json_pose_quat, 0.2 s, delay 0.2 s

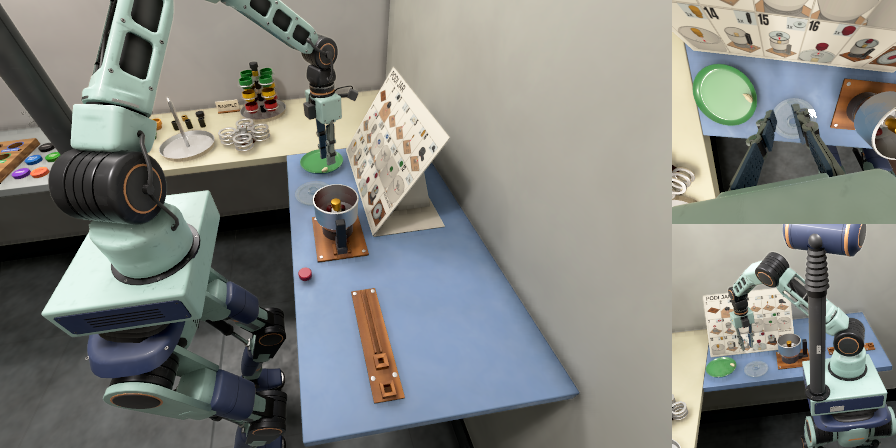R 379 397 922, 0 -1 -100, 36 -93 0, 30. Base. Camera 320 -415 1435, 6 71 -70, 99 -14 -5
{"arm": {"position": [0.379, 0.397, 0.922], "rotation": [0.002, 0.983, 0.185, -0.001], "gripper": 0.030}, "base": [0.000, 0.000, 0.000]}

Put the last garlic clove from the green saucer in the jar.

{"arm": {"position": [0.371, 0.469, 0.881], "rotation": [-0.002, 0.954, 0.301, 0.001]}}
